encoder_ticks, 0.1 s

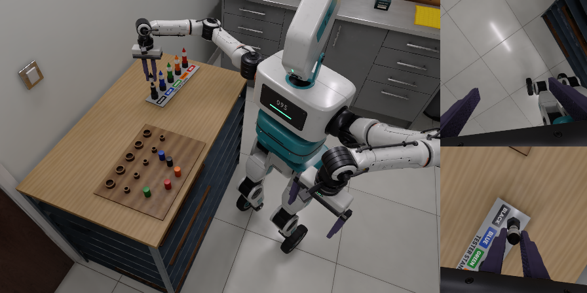R joints 89 103 -80 76 -87 97 111, 276 -682 135, 6 6 -100, 69 -72 0, 25. L joints -17 130 35 103 130 -93 32, 388 327 308, 0 0 -100, 0 -100 0, 128. Torso joints 381. Base. Camera 865 448 1129, -43 -46 -78, -74 67 1
3058,3214,1135,2917,1058,3148,3306,25,1855,3524,2452,3215,3524,990,2412,128,381,0,0,2048

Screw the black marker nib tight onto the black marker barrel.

3057,3215,1132,2918,1059,3144,3307,20,1855,3524,2452,3215,3524,990,2412,128,381,0,0,2048
